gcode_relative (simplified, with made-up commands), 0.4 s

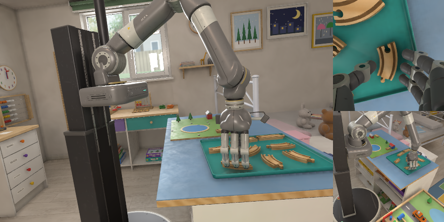R 575 -81 820, 0 0 -100, -9 -100 0, 49, tips 0 -37 175, 30 35 178, 0 35 178, -30 35 178. Base. Camera 591 -783 1121, -34 92 -17, 94 33 -10

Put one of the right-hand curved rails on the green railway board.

G91 G1 X0.1 Y-0.3 Z-14.4 A0.0 B0.0 C0.0 S49.5
